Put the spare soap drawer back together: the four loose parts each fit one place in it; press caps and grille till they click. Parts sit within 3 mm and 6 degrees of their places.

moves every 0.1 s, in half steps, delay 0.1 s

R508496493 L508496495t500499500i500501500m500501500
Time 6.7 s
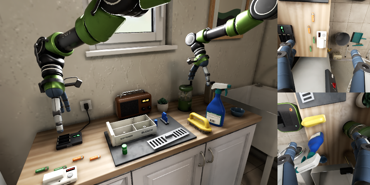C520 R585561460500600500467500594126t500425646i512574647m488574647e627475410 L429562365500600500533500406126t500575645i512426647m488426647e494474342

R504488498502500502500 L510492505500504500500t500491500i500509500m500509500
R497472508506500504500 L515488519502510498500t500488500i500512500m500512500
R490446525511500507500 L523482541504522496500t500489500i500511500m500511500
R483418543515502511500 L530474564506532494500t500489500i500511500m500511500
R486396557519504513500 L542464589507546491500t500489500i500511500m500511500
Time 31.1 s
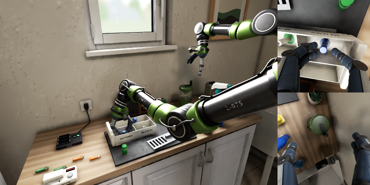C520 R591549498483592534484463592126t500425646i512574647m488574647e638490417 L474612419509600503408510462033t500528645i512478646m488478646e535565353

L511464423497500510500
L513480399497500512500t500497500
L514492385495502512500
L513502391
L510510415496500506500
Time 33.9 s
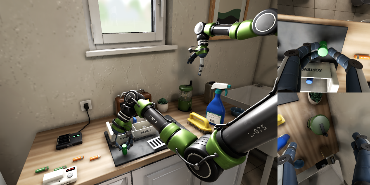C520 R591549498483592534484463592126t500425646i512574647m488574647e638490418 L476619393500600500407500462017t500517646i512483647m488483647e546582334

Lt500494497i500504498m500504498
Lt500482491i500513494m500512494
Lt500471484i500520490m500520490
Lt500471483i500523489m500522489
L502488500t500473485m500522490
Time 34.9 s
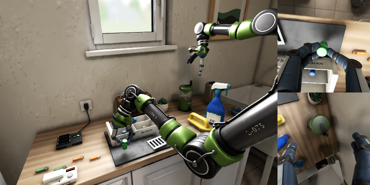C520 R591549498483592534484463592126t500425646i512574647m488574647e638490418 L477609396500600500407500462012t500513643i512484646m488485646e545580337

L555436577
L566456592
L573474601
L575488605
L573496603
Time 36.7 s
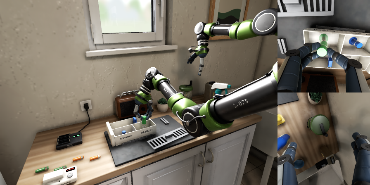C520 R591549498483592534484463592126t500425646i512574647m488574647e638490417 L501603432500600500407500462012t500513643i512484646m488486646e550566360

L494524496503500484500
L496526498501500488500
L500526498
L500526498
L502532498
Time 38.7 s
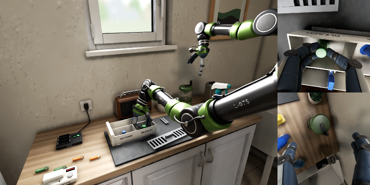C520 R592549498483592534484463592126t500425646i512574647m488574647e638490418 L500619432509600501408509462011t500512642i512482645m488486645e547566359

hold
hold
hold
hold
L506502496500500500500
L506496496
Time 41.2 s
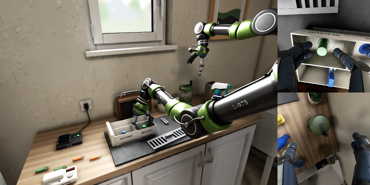C520 R591549498483592534484463592126t500425646i512574647m488574647e638490417 L501617432509600501408509462052t500534645i512465647m488465646e548567359

L498452506510488503500t500502500
L495458514520476505500
L491456523532464506500
L488446533545450507500
L486432537555438506500
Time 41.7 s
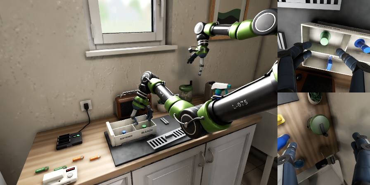C520 R591549498483592534484463592126t500425646i512574647m488574647e638490417 L500607434506599512412511453058t500538645i512464647m488464646e548567358

L487422539562430504500
L488414537568426500500
L492412531570426495500
L495410522571424489500
L499414514569426483500
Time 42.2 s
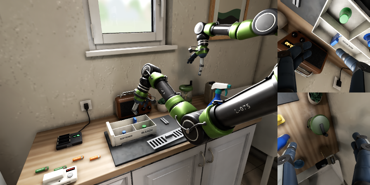C520 R591549498483592534484463592126t500425646i512574647m488574647e638490417 L496592443488585551442536427058t500538645i512464647m488463646e548570355

L504420506567428478500
L508430499560434474500
L512442495554440472500
L514454493546448473500
L513466491538456473500
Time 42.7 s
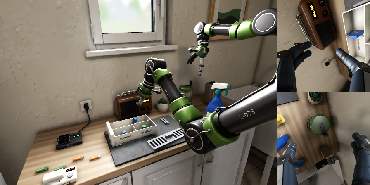C520 R591549498483592534484463592126t500425646i512574647m488574647e638490417 L496576446467559573486574434058t500538645i512464647m488463646e550575350

L513474489530462474500
L513480489526468474500
L515486489523470476500
L515490489521472477500
L517494487520474475500
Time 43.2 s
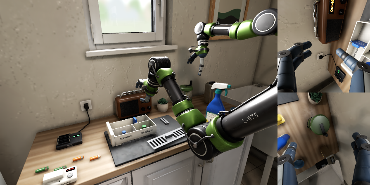C520 R591549498483592534484463592126t500425646i512574647m488574647e638490418 L499570444456549575517587453058t500538645i512464647m488463646e552577347

L519496487518472473500
L521502485518470469500
L525506482520466465500
L531516478519460457500
L540528473519452447500
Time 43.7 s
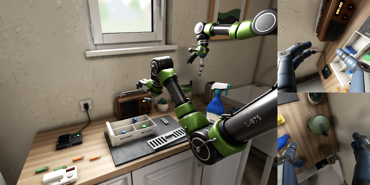C520 R591549498483592534484463592126t500425646i512574647m488574647e638490417 L502570441450549571543586471058t500538645i512464647m488463646e553579344

L548542469514446437500
L554554466508442431500
L558566462501440426500
L562578460495440424500
L565588456487438425500
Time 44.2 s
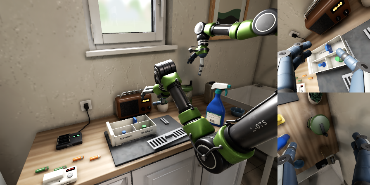C520 R591549498483592534484463592126t500425646i512574647m488574647e638490418 L513581435451568555583556505058t500538645i512464647m488463646e556583338

L567594452479436425500
L569596449473434426500
L571598445467434428500
L567592448464438434500
L559582450464444442500
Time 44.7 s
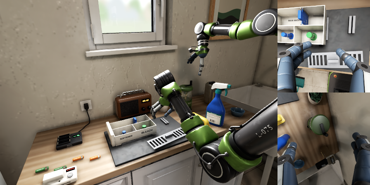C520 R591549498483592534484463592126t500425646i512574647m488574647e638490418 L527601424476594524590513541058t500538645i512464647m488463646e558586334

L547566459469454454500
L536548468474464468500
L525530478483476479500
hold
hold
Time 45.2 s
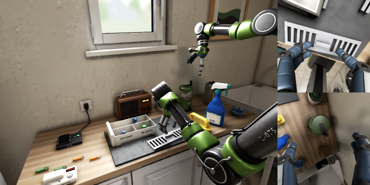C520 R591549498483592534484463592126t500425646i512574647m488574647e638490418 L535613417499600501577500564058t500538645i512464647m488463646e559587332

hold
hold
L502508498
L502520498
L502532498
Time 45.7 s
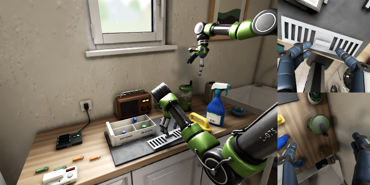C520 R591549498483592534484463592126t500425646i512574647m488574647e638490418 L536614416500600500576500565058t500538645i512464647m488463646e559587332

L502538498
L502538498
L502532498
L502520500
hold
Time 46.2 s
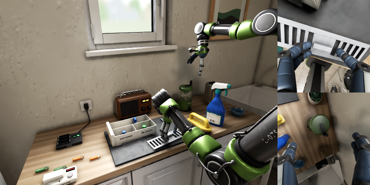C520 R591549498483592534484463592126t500425646i512574647m488574647e638490418 L536622416500600500576500565058t500538645i512464647m488463646e560588330

hold
L500500498
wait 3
Lt500496500i500504500m500504500
Lt500488500i500512500m500512500
Lt500488500i500512500
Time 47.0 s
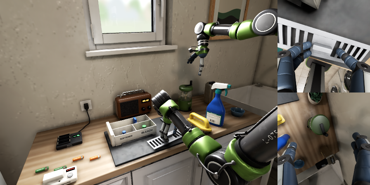C520 R591549498483592534484463592126t500425646i512574647m488574647e638490418 L536623416500600500576500565054t500536645i512465647m488465646e560588329

Lt500489500i500511500m500512500
Lt500497499i500503499m500501500
Lt500488496i500511496m500506498
Lt500479491i500519493m500512495
Lt500478491i500522493m500514495
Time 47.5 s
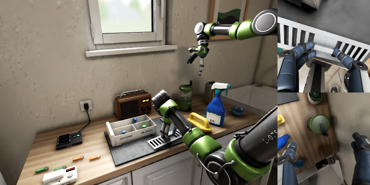C520 R592549498483592534484463592126t500425646i512574647m488574647e638490418 L536623417500600500576500565038t500528645i512471647m488475646e560588329

L502496498t500476491i500527492m500513496
L502480498t500479493i500530491
L498460498500502498500i500532490
L480432501500504498500t500479492i500530491
L458414505500506498500m500501500
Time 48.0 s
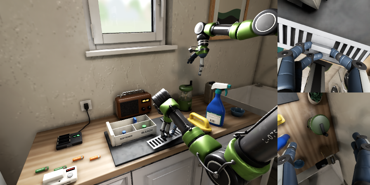C520 R592549498483592534484463592126t500425646i512574647m488574647e638490418 L536620416500600500576500564025t500521643i512466648m488492641e560588330

L426414509500510500500
L398430511500512500500
L375454514500512500500
L363474515500510500500
L361488515500508500500
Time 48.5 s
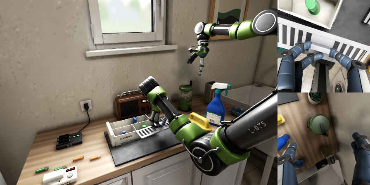C520 R591549498483592534484463592126t500425646i512574647m488574647e638490418 L518605419500600500581500559024t500520643i512465648m488493641e546578341

L367494513500508500500
L390496511
L420496507500504502500
L454496503
hold
